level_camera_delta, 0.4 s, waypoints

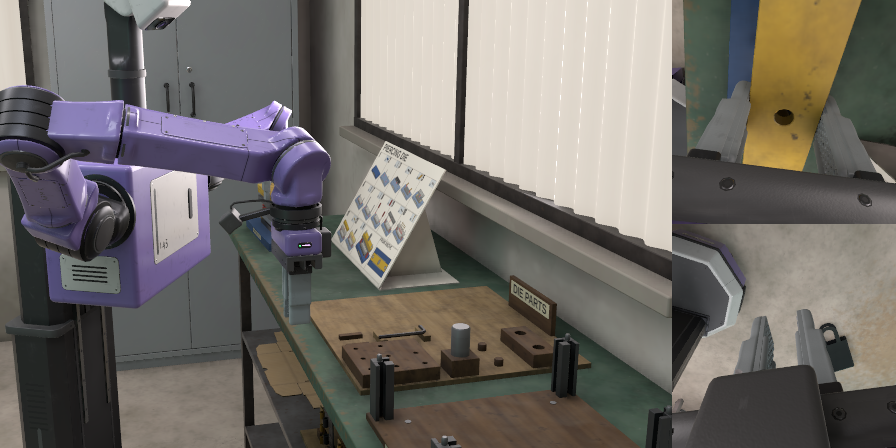R -56 415 1132, 0 100 -1, 28 0 -96, 22. L -159 509 2293, 1 100 0, 95 -1 31, 50. Base. Camera 1404, 0 25 97, 100 0 0

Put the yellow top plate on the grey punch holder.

R499501498500500500500 L499506498500500500490 B500500500
